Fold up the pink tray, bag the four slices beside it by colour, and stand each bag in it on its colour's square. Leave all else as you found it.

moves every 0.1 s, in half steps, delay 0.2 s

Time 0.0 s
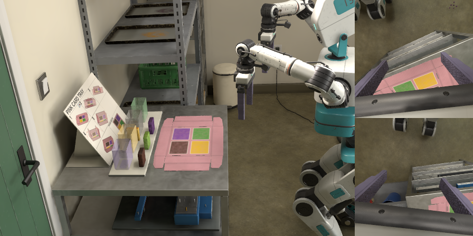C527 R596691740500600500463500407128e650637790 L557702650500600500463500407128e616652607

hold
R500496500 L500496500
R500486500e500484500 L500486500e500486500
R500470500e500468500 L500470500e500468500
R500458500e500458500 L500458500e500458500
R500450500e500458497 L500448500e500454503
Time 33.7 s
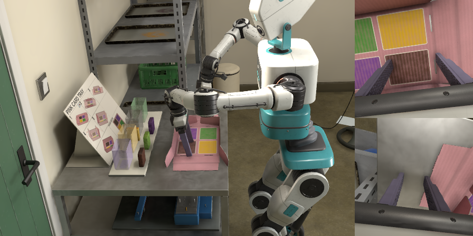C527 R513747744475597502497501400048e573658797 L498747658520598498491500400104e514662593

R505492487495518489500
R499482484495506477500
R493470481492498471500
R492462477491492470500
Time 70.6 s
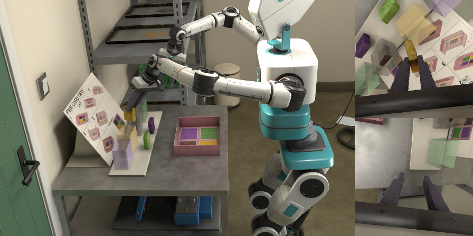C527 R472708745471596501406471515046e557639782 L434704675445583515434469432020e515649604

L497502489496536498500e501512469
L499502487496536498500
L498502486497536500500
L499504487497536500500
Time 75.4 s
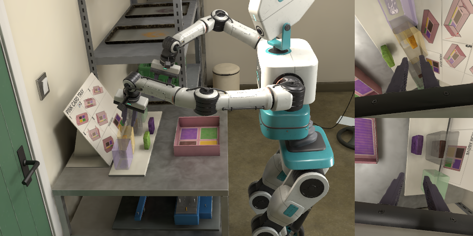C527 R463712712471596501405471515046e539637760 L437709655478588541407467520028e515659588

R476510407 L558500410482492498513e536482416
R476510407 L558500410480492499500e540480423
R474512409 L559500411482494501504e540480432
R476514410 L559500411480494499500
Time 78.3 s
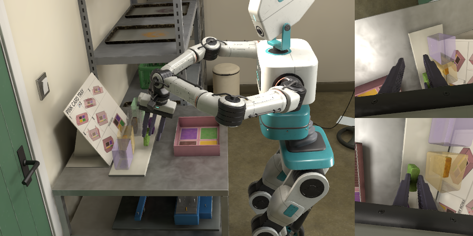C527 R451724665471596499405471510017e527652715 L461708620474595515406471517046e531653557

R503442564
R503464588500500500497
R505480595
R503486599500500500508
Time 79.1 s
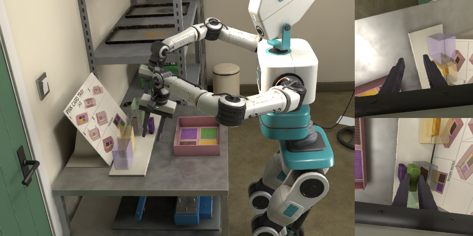C527 R452708696470595499405470510019e531640741 L461708620474595515406471517046e531653557

R500488596
R486490596
R469496590e505510520
R448506579e489520491
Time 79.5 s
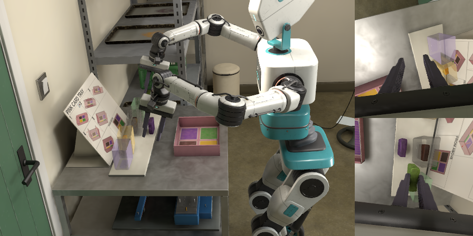C527 R451705720470596499405471510019e537640758 L461708620474595515406471517046e531653557

R439510566
R459508539501498501500
R484502512
R497498500501500501500
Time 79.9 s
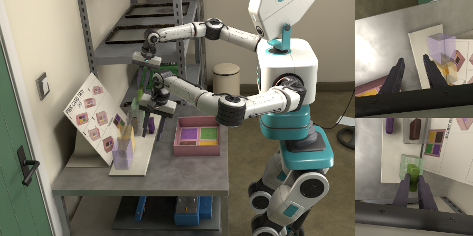C527 R442706733471596499405472510019e534644755 L461708620474595515406471517046e531653557

hold
hold
hold
R499524493
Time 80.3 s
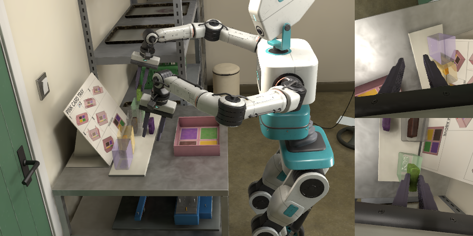C527 R441706734471596499405471509019e533645754 L461708620474595515406471517046e531653557

R496550490
R492570494
R489574500
R490574501
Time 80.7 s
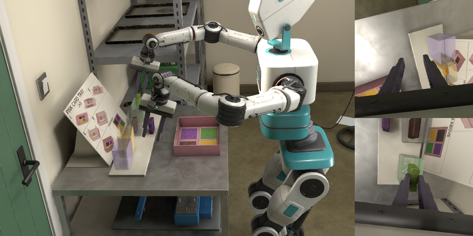C527 R440715733471596499405471509019e532649754 L461708620474595515406471517046e531653557

R494570500
R496554501
R499538501500500500510
R500520500500500500508
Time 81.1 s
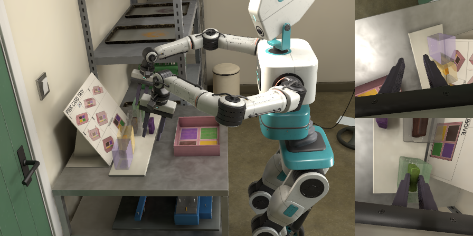C527 R438730733471596499405471509019e530657753 L461708620474595515406471517046e531653557

R499510499
R500504500
hold
hold
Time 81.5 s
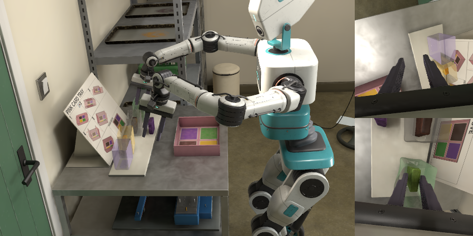C527 R438733733471596499405471509029e530659753 L461708620474595515406471517046e531653557

hold
hold
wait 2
R500476500 L497506544
R500450500 L493510589
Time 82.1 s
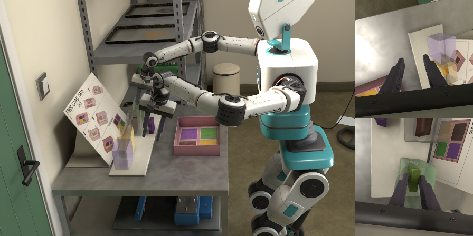C527 R438733733471596499405471509027e530659753 L461708620474595515406471517046e531653557

R504430502 L491512607e457494568
R511424500500500500504 L492512604e460492574
R523420498 L493514603e462494580
R537428501500500500521 L493514606e468502580
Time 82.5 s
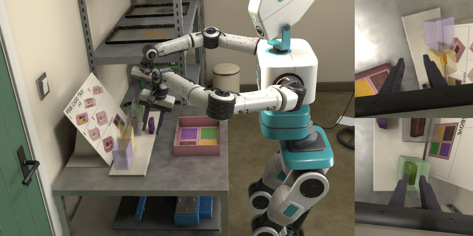C527 R439720733470596499405471509027e531652754 L459710641474595515406472517046e522652572

R556452510 L493512606e472502584
R575476515501502499539 L492512604e478502587
R583492518503502497500e555468564 L492512604e482504591
R586498521503500497518e556474560 L493512603e489508596
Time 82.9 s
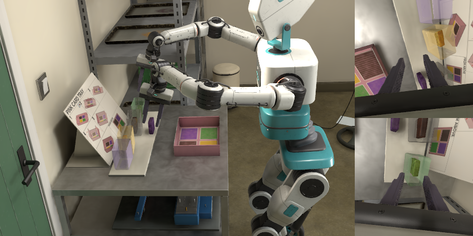C527 R451708734470595500405470510066e540642765 L457713664474595515406472517046e516652591

R586500521503500497500 L493514603e496508600
R580500518 L492520602
R549500511 L492530599
R517502503 L492536590
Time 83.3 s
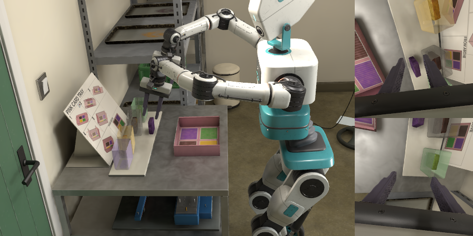C527 R469708739470595502405470509084e552638778 L455717686474596514406472517046e514654614

L494524555
L497508517
hold
L499500499
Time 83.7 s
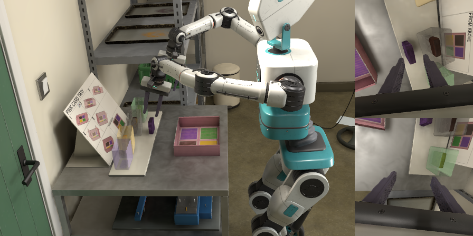C527 R471708739471596502405471509084e553638779 L455722699474595514406472517046e517659629

L499504499501498501500
L497526497501488501500
R500500500 L494546494500480500500
L497552497500486500500
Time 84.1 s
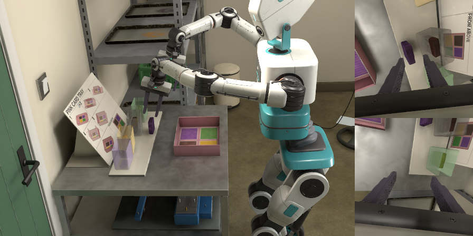C527 R471708739471596502405471509084e553638779 L454724698473595514405471513046e516660628

L499544499500494500473
L500528497
L500512500
L500504500
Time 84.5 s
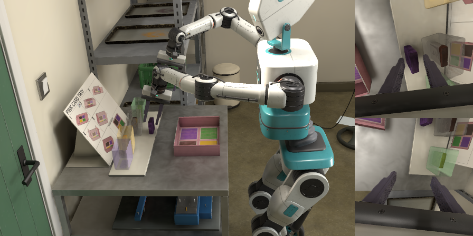C527 R471708739471596502405471509084e553638779 L454733698472595512404471507046e517664629

hold
hold
hold
hold
L500476500
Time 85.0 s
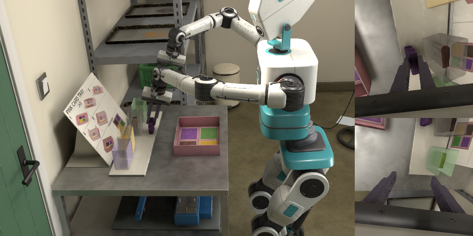C527 R471708739471596502405471509084e553638779 L454734698472595512405471507019e516665629

L500450500e501466501
L500426500
L499412493
L495422466
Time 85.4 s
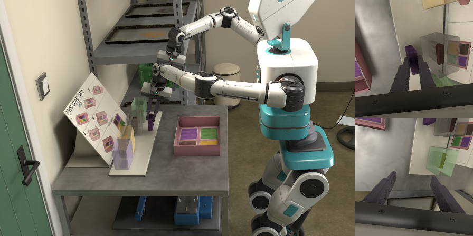C527 R471708739471596502405471509084e553638779 L454724698472595512405471507019e517659629

L489442436
L488464415
L487478405e490482411
L486484403e497486412
